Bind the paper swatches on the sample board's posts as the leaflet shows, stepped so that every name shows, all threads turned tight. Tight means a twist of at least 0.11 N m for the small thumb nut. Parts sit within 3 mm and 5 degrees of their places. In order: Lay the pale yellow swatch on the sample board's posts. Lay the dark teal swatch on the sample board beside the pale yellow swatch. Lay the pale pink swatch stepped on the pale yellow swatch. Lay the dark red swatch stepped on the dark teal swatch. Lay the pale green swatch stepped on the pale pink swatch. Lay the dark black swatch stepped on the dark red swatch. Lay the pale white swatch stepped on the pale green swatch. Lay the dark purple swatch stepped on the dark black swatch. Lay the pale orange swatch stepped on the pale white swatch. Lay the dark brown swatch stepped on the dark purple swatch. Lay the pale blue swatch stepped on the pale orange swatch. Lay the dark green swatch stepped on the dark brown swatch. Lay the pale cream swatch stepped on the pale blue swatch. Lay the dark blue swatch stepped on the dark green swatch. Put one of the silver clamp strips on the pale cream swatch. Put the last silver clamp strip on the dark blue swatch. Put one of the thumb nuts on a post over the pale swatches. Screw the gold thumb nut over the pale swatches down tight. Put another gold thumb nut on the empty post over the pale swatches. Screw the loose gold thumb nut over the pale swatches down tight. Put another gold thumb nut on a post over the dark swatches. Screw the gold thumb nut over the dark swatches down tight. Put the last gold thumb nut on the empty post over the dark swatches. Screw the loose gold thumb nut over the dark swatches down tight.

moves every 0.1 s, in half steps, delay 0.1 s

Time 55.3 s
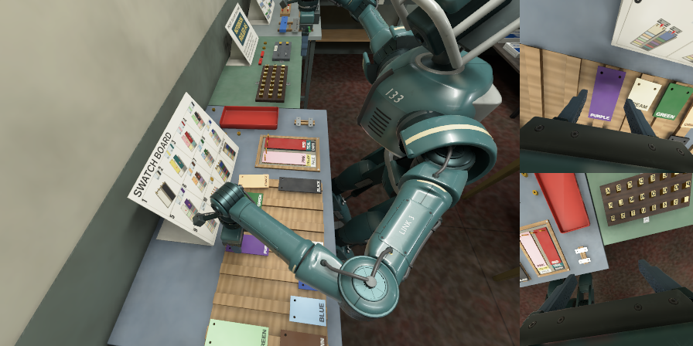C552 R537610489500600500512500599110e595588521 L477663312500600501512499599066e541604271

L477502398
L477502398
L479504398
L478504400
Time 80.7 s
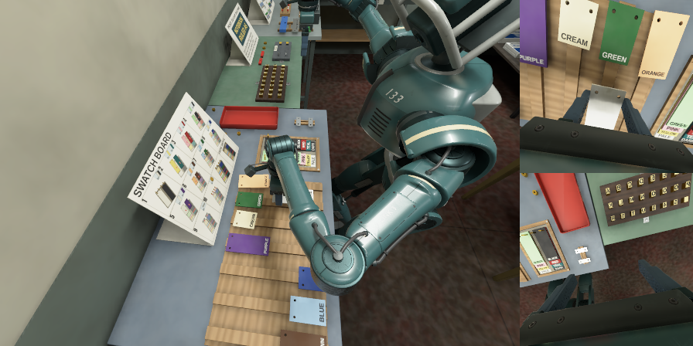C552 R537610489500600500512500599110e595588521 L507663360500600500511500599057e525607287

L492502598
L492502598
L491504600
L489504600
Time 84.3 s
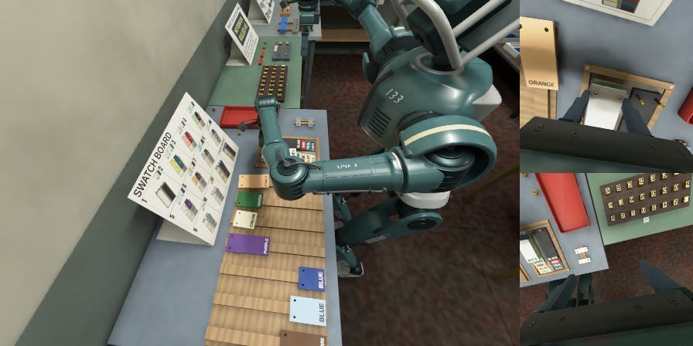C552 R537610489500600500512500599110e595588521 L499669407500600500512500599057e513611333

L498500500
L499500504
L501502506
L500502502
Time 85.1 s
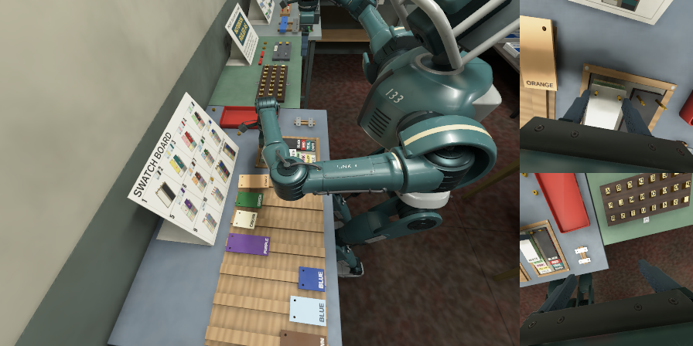C552 R537610489500600500512500599110e595588521 L499671407500600500511500599057e513612334

L500510500
L500510500
L500508500
L500508500
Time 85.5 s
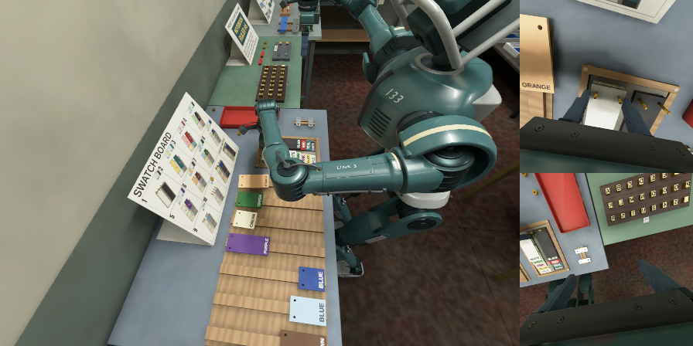C552 R537610489500600500512500599110e595588521 L499673407500600500512500599057e513613334

L500508500
hold
hold
L500502500500500500510
L500502500500500500509
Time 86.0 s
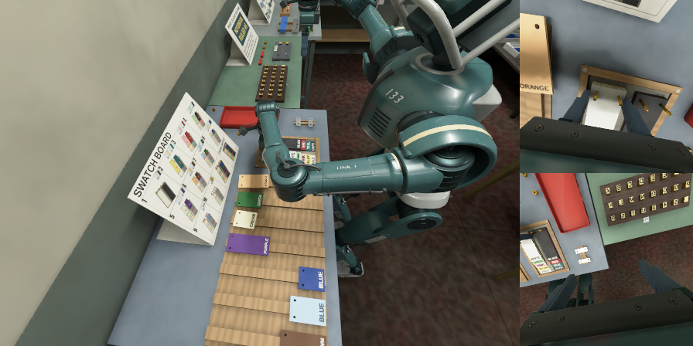C552 R537610489500600500512500599110e595588521 L499674407500600500512500599057e513614334

hold
hold
L500496500
L500488500
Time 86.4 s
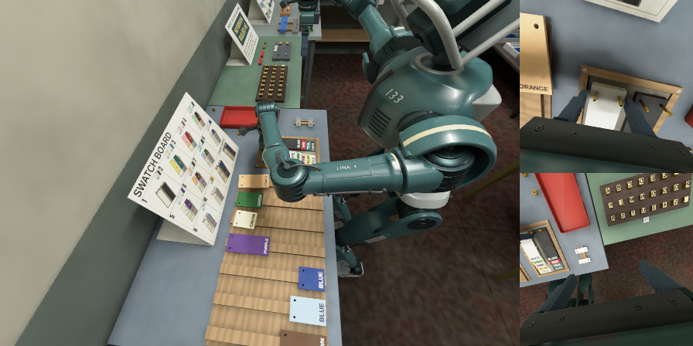C552 R537610489500600500512500599110e595588521 L499674407500600500512500599066e513614334

L500480500
L500470500
L499460496
L492452475
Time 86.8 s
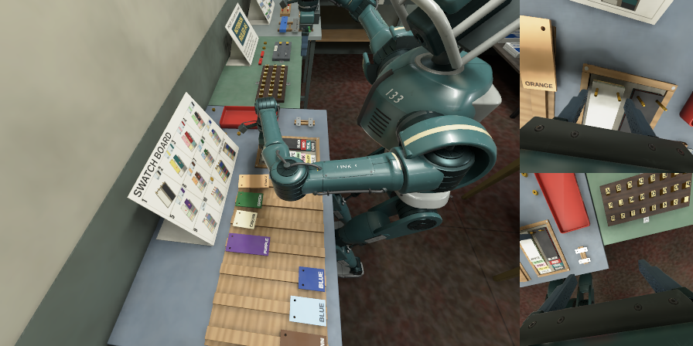C552 R537610489500600500512500599110e595588521 L499668407500600500512500599066e513611333

L485452449
L478474426
L474494413
L473504407
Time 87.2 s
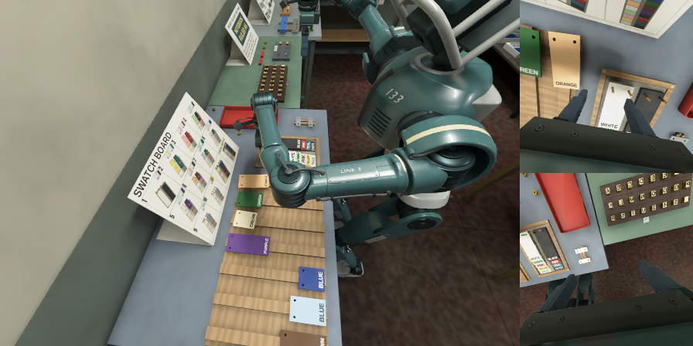C552 R537610489500600500512500599110e595588521 L494661392500600500512500599066e513607319

L473506405
L472506405
L471506407e525492427
L473504407
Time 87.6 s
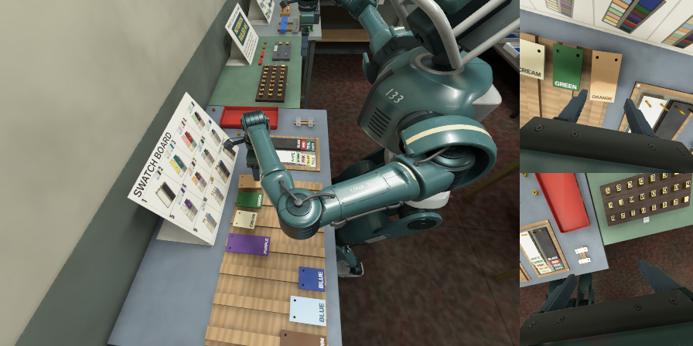C552 R537610489500600500512500599110e595588521 L489662374500600500511500599066e518607302

L472504405
L472506405
L471504407
L471504407
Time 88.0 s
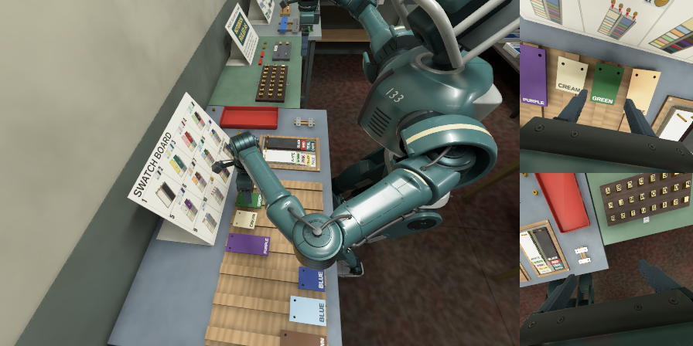C552 R537610489500600500512500599110e595588521 L483663352500600500512500599066e525606288

L473504407
L473506407
L473506407
L476506416500500500500
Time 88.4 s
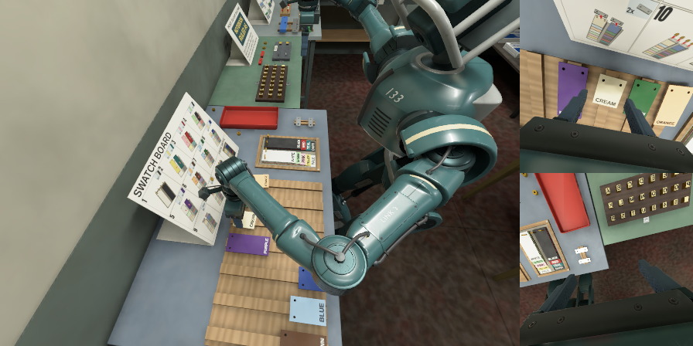C552 R537610489500600500512500599110e595588521 L476664329500600500512500599066e532606279

L480510430
L488520460
L494526485
L498518498
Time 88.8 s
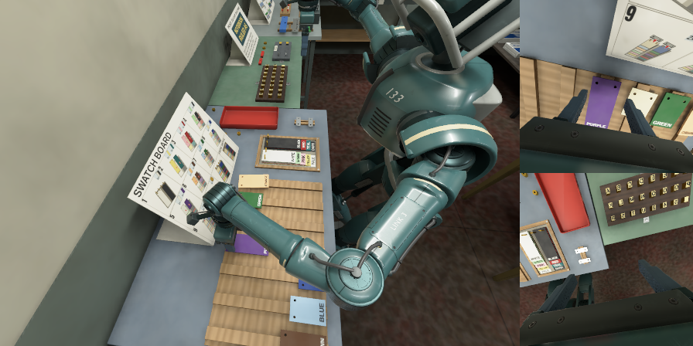C552 R537610489500600500512500599110e595588521 L473667319500600500512500599066e534607276

hold
hold
hold
hold
L498512500
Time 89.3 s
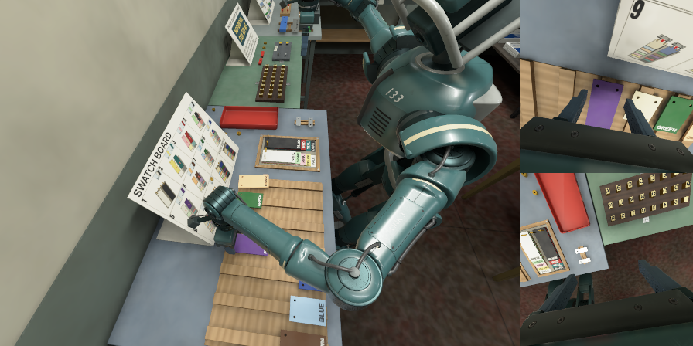C552 R537610489500600500512500599110e595588521 L473669319500600500512500599066e534607277

L498522500
L498526500
L498522500
L498514500
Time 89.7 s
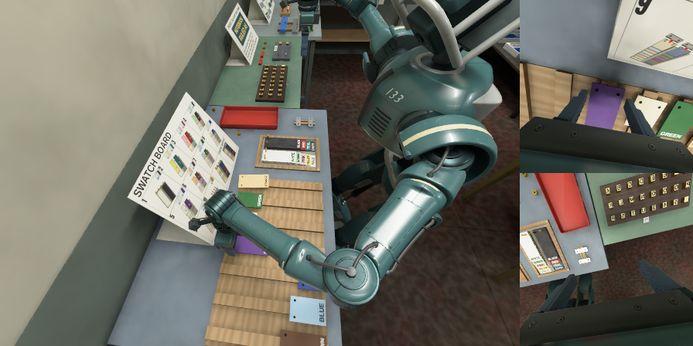C552 R537610489500600500512500599110e595588521 L472674319500600500512500599066e534609277

hold
hold
L500500500500500500480
hold
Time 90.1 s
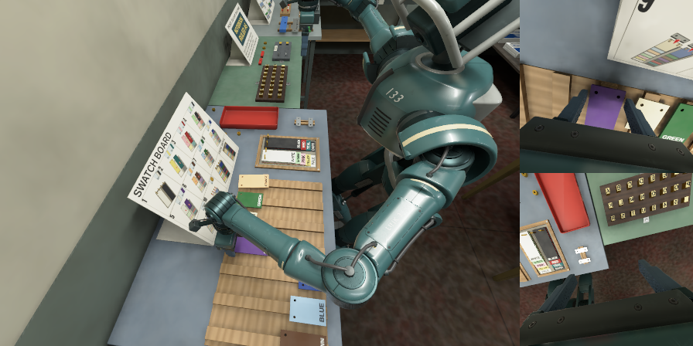C552 R537610489500600500512500599110e595588521 L472674319500600500512500599060e534609278

hold
hold
L500496500
L500482500
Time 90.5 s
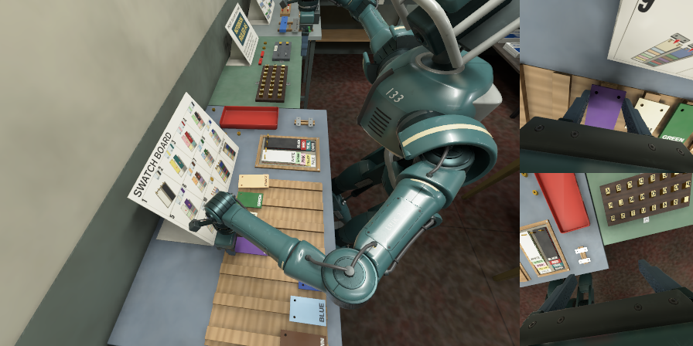C552 R537610489500600500512500599110e595588521 L472674319500600500512500599057e534609278

L502464502
L506446515e498476498
L511440534e491472505
L519460565
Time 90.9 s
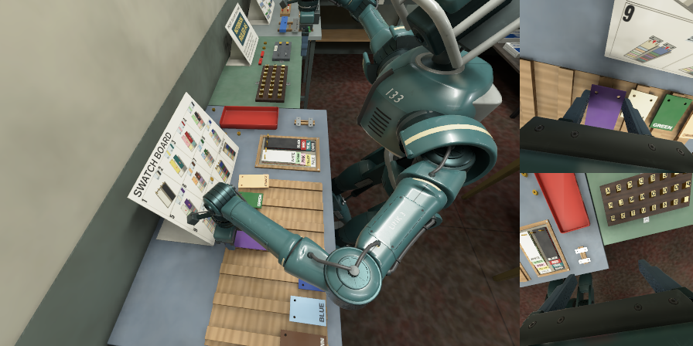C552 R537610489500600500512500599110e595588521 L474662325500600500512500599057e533605277

L527488591
L532500600
L532502602
L532504602
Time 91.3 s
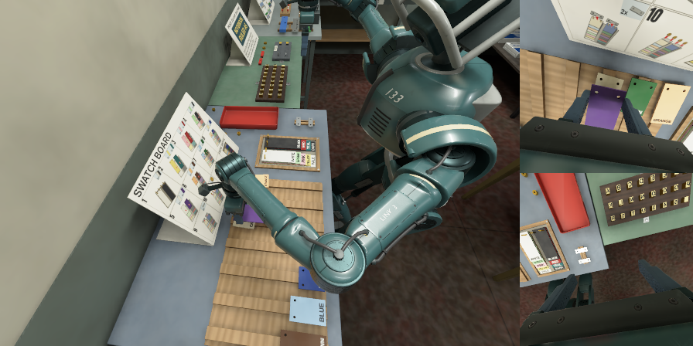C552 R537610489500600500512500599110e595588521 L480662344500600500512500599057e527605285

L532504602
L532504600
L530502599
L530502599
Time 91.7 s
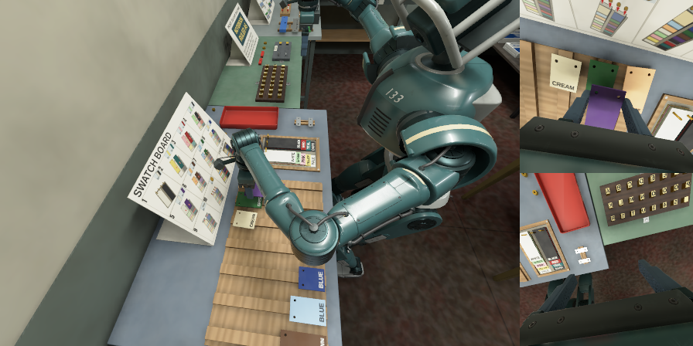C552 R537610489500600500512500599110e595588521 L487663366500600500512500599057e519607299

L532504602
L532504602e474498583
L530502601
L530500601
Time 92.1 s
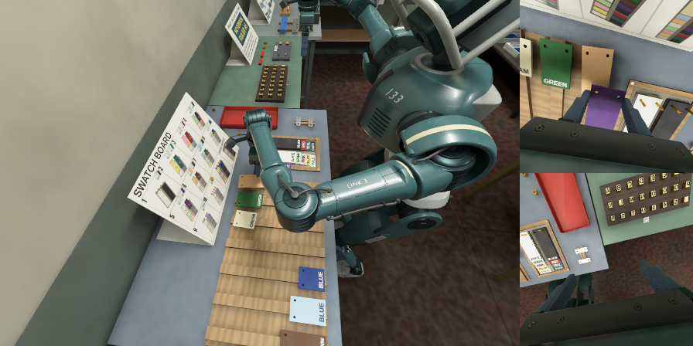C552 R537610489500600500512500599110e595588521 L494663389500600500512500599057e513607317

L532502600
L532504600
L530504599500500502500
L527502591
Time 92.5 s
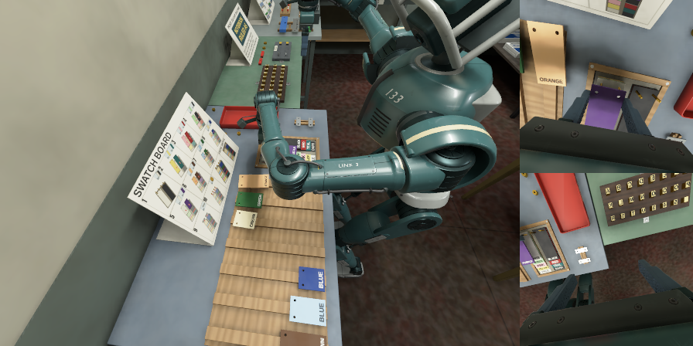C552 R537610489500600500512500599110e595588521 L501664411500600500512500599057e513608337

L525500580
L519500561
L512502542
L507502521
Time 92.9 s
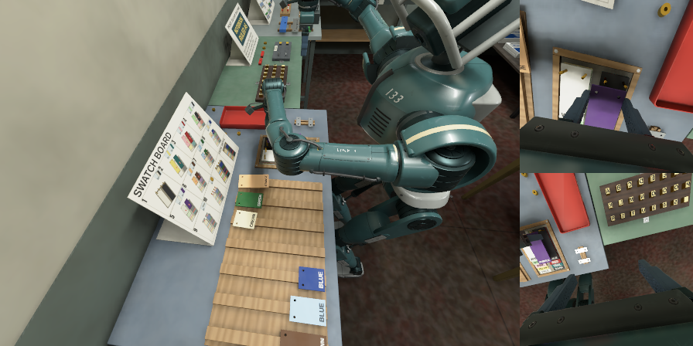C552 R537610489500600500512500599110e595588521 L505665425500600500512500599057e515608351

hold
hold
hold
hold
hold
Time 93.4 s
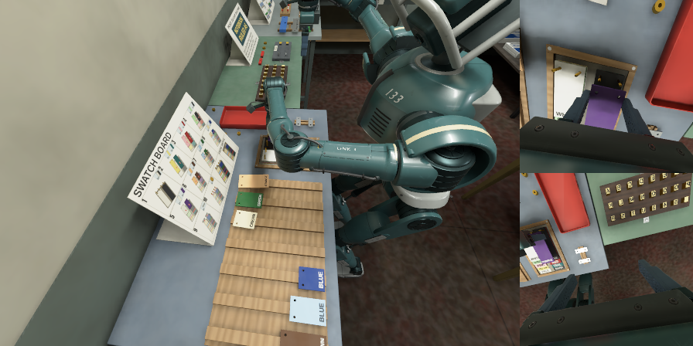C552 R537610489500600500512500599110e595588521 L505665426500600500512500599057e515608352

hold
L496500499
L492500501
L490502503
L490504503
L490504501
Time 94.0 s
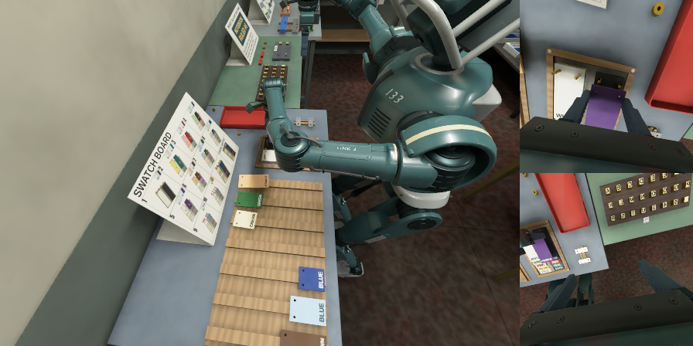C552 R537610489500600500512500599110e595588521 L503665426500600500512500599057e515609352

L490504501
L490504503
L493506503
L496508501
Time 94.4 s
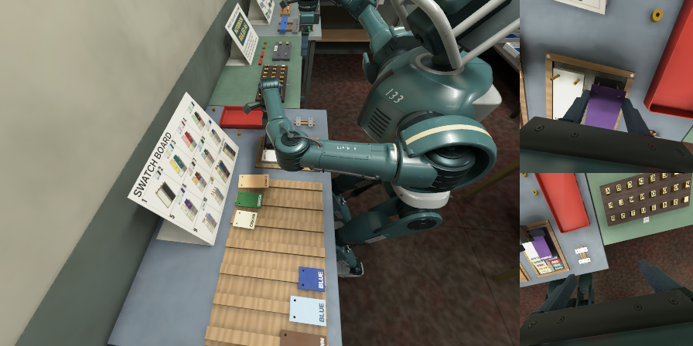C552 R537610489500600500512500599110e595588521 L501666427500600500512500599057e516609353

L498510500
L500512500
L500512500
L500508500
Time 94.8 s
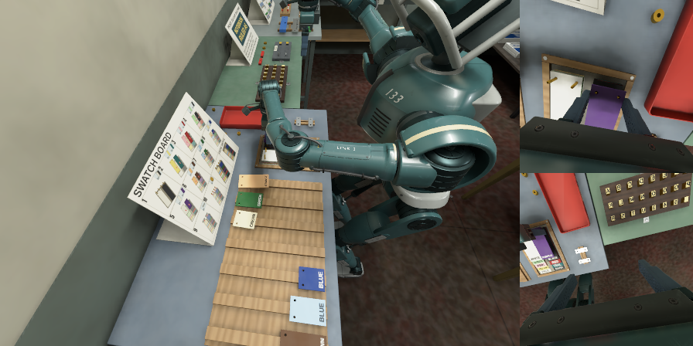C552 R537610489500600500512500599110e595588521 L501668427500600500512500599057e516610353

L498504500
hold
L504502499
hold
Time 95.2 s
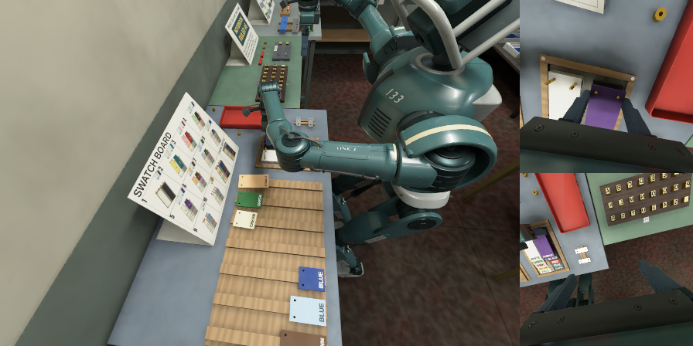C552 R537610489500600500512500599110e595588521 L501669427500600500512500599057e516610353

L501502496
L498500498
L499500504
L499500506
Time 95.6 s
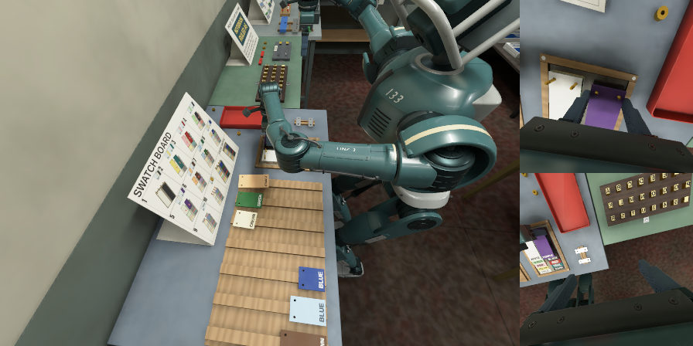C552 R537610489500600500512500599110e595588521 L501669427500600500512500599057e516610353

L500502502
L500504500
L500508500
L500510500
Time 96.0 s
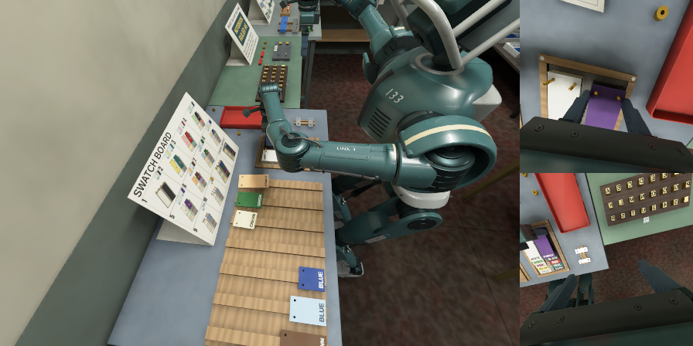C552 R537610489500600500512500599110e595588521 L501670427500600500512500599057e516611353

L500510500
L500508500
L500508500
L500508500
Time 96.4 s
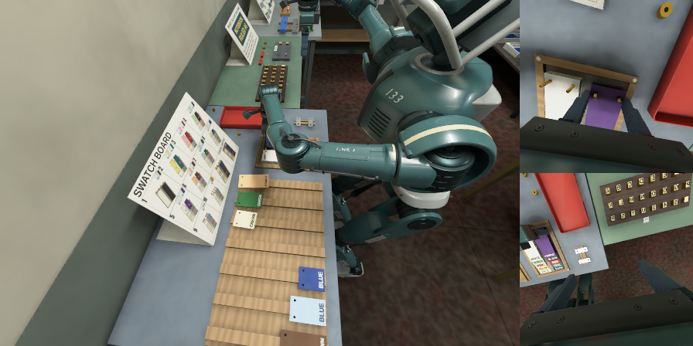C552 R537610489500600500512500599110e595588521 L501672427500600500512500599057e516612353

L500510500
L500508500
hold
hold
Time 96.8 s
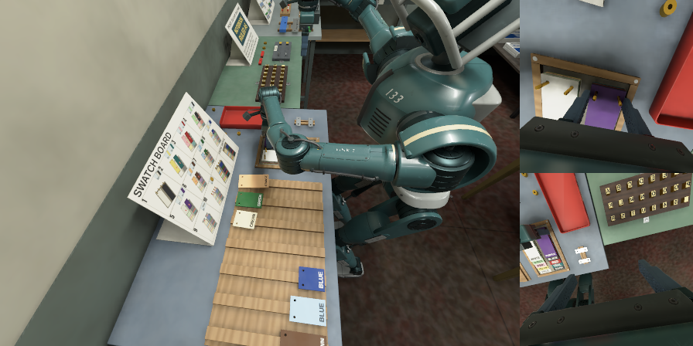C552 R537610489500600500512500599110e595588521 L501674427500600500512500599057e516613353

L500500500500500500510
L500500500500500500509
hold
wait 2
L500490500
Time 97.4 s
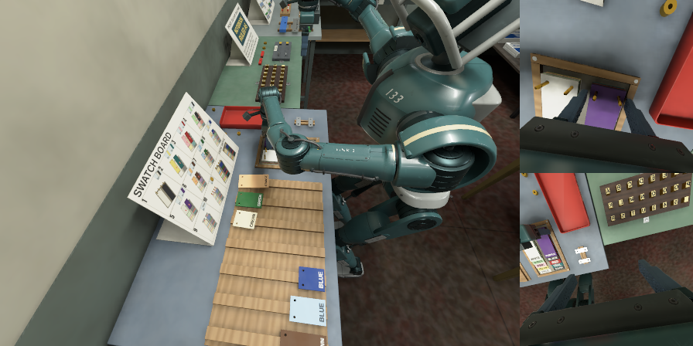C552 R537610489500600500512500599110e595588521 L501674427500600500512500599066e516613353

L500480500
L500468500
L499458496
L489452478500498500500
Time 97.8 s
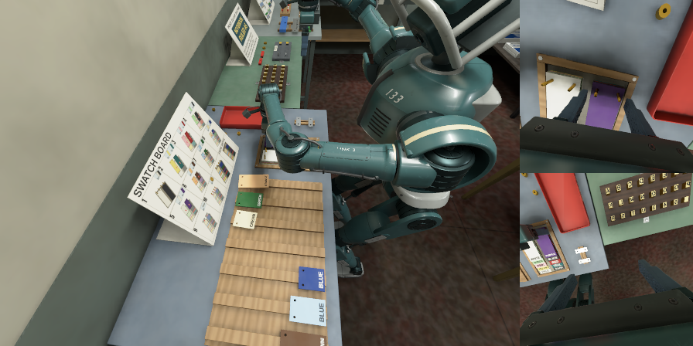C552 R537610489500600500512500599110e595588521 L501668427500600500512500599066e516609353

L478456456
L469476437500496500500
L463498422500496500500
L460506415500496500500
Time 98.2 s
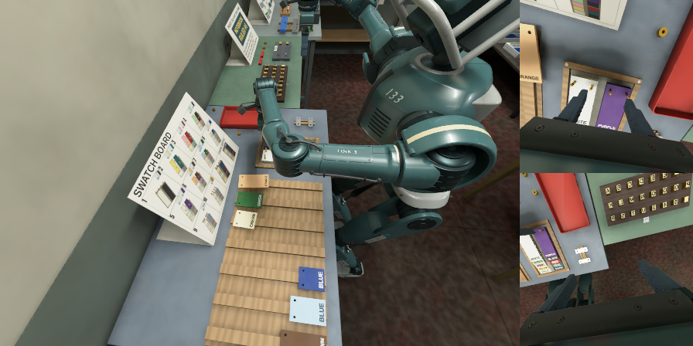C552 R537610489500600500512500599110e595588521 L496661416500600500509500600066e513606340

L462508416500494500500
L462508418500494498500
L460508417498496498500
L460508415498496500500
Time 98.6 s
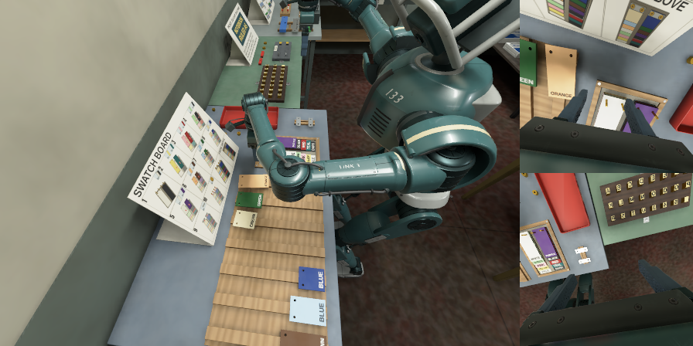C552 R537610489500600500512500599110e595588521 L486663395500600500505500600066e512607324

L462508418500494500500
L466510428
L472514443500496500500
L485522467
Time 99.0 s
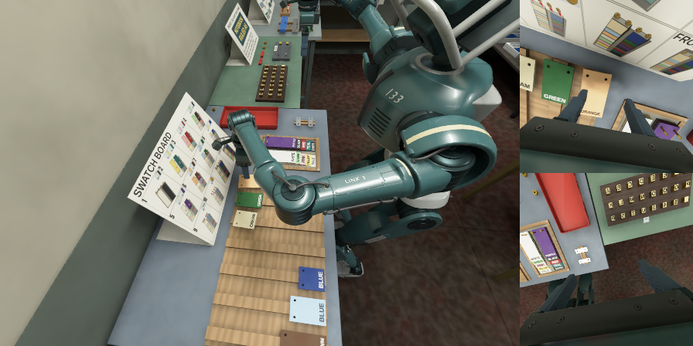C552 R537610489500600500512500599110e595588521 L478665379500600501502499600066e514608313

L494524487
L498516498
L500506500
hold
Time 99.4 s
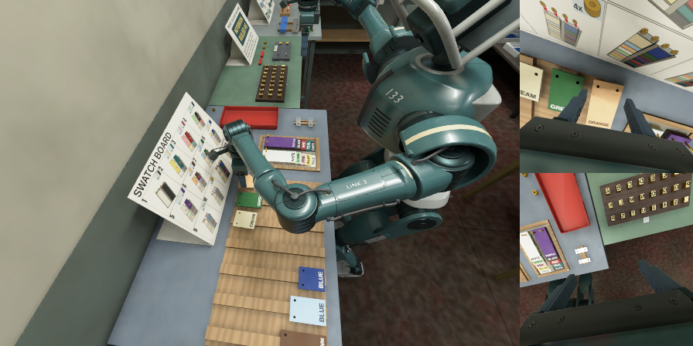C552 R537610489500600500512500599110e595588521 L477669377500600500501500600066e515609312

hold
hold
L500510500
L498522500
L498526500
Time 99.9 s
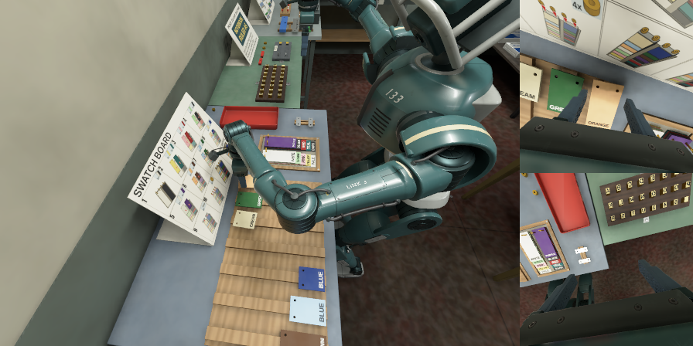C552 R537610489500600500512500599110e595588521 L477670377500600500501500600066e515610312

L498522500
L500512500
L500504500
hold
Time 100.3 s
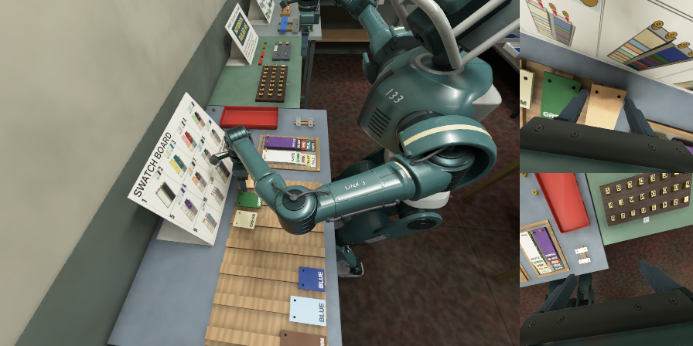C552 R537610489500600500512500599110e595588521 L477674377500600500501500600066e515612312

L500500500500500500480
hold
hold
hold
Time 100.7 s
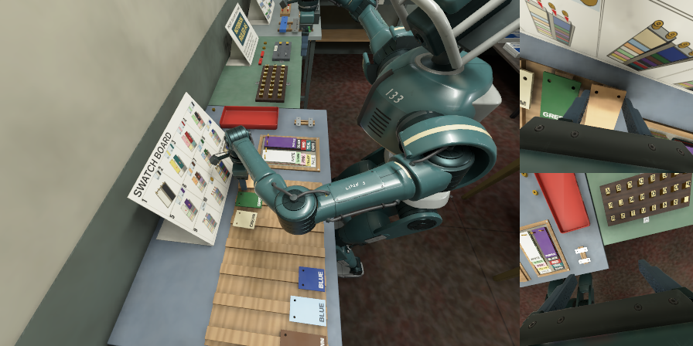C552 R537610489500600500512500599110e595588521 L477674377500600500501500600058e515612312

L500498500
L500482500
L502464502
L508448511
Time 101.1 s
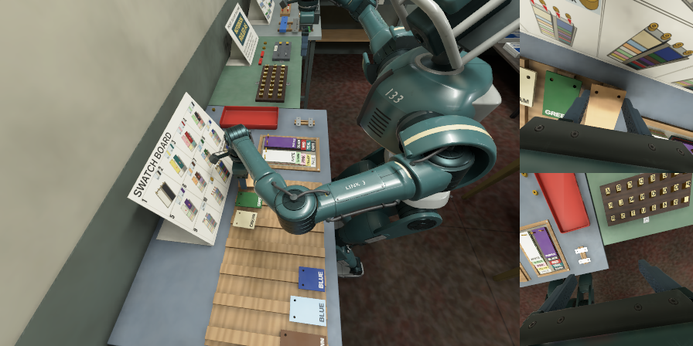C552 R537610489500600500512500599110e595588521 L477670377500600500501500600057e515610312

L521442525
L543464549500504500500
L561490568500508500500
L566506574498510500500
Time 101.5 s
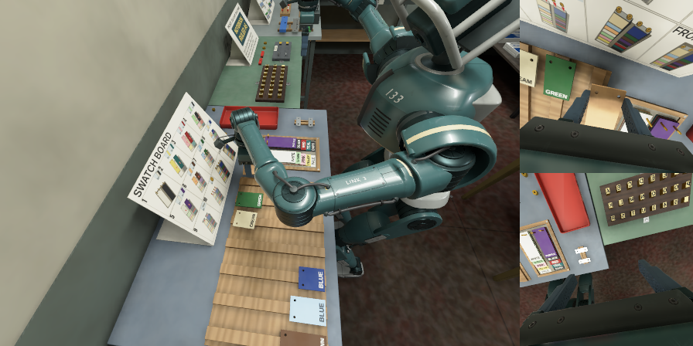C552 R537610489500600500512500599110e595588521 L486663387500600500504500600057e513607317

L566508574498508500500
L563508570500508498500
L554506560502506498500
L540504546502504500500
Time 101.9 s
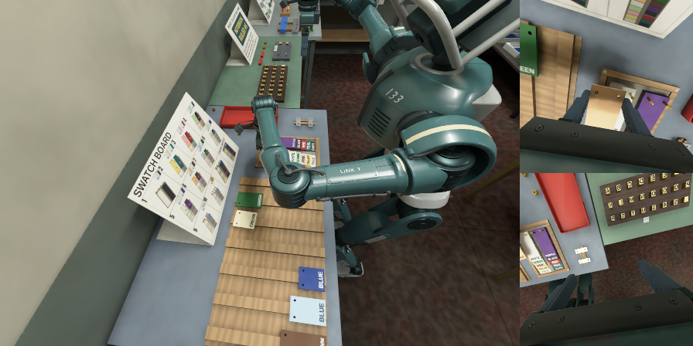C552 R537610489500600500512500599110e595588521 L499664403500600500510500600057e512609328

L528502532500504500500
L514502516
hold
hold
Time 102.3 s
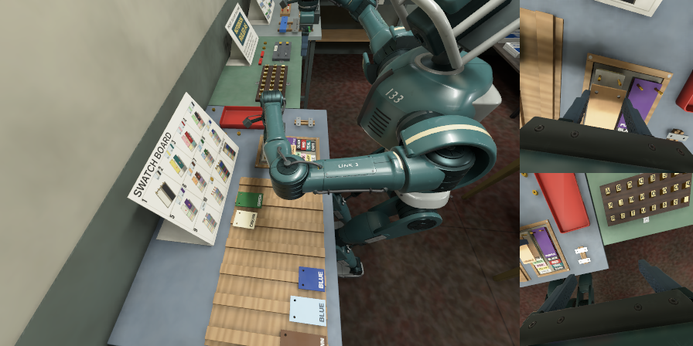C552 R537610489500600500512500599110e595588521 L503665407500600500512500599057e512609332

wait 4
L498500500
L494502501
L492502501
L492502501
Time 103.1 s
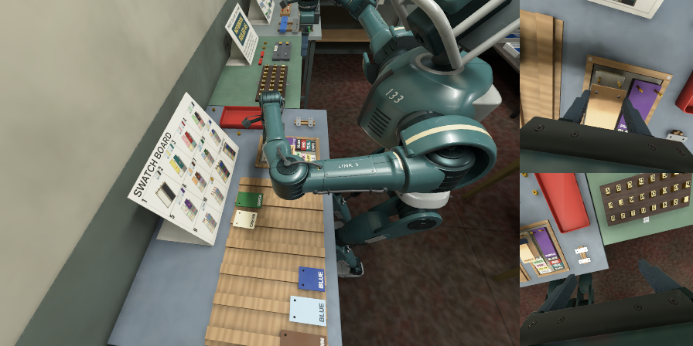C552 R537610489500600500512500599110e595588521 L502665407500600500512500599057e512609332

L490502501
L490502501
L492502501
L492504503
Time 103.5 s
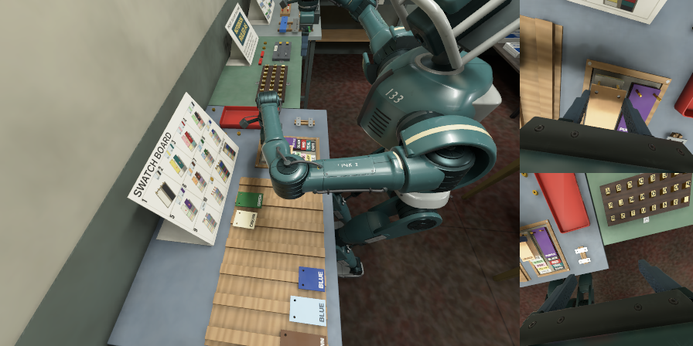C552 R537610489500600500512500599110e595588521 L500665407500600500512500599057e512609333

L492506501
L496508499
L498508500
L500510500
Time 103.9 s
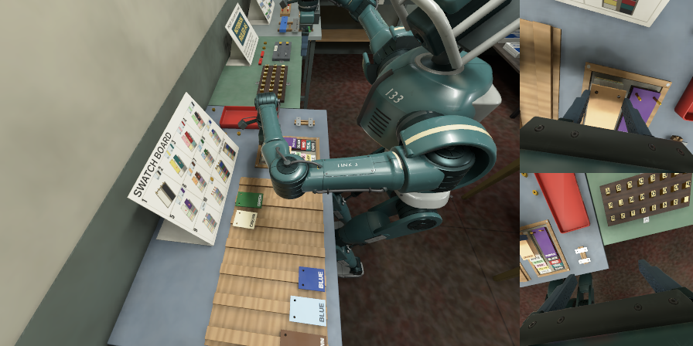C552 R537610489500600500512500599110e595588521 L499667407500600500512500599057e513610333

L500510500
L500510500
L498506500
L498502502
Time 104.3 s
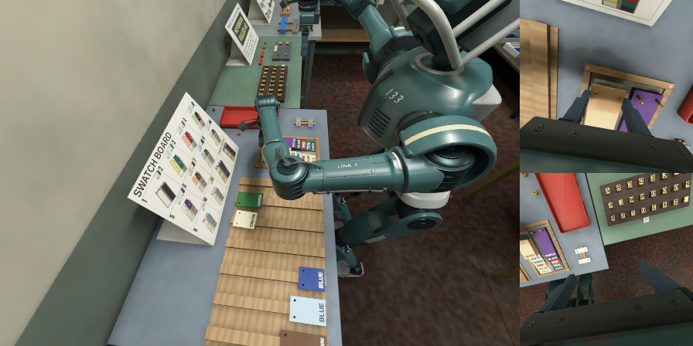C552 R537610489500600500512500599110e595588521 L499669407500600500512500599057e513611333

hold
L504500501
L504500499
L501500496
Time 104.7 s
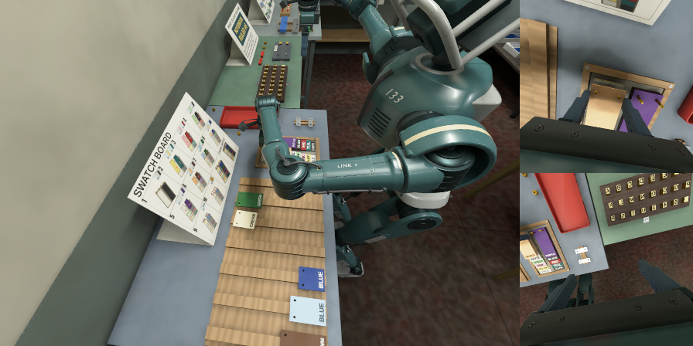C552 R537610489500600500512500599110e595588521 L499669407500600500512500599057e513611333

L498500498
L499500504
L499502506
L500504500
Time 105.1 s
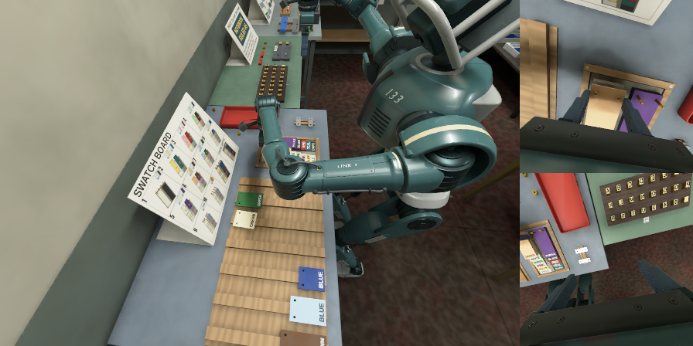C552 R537610489500600500512500599110e595588521 L499669407500600500511500599057e513611334

L500506498
L500510500
L500508500
L500508500
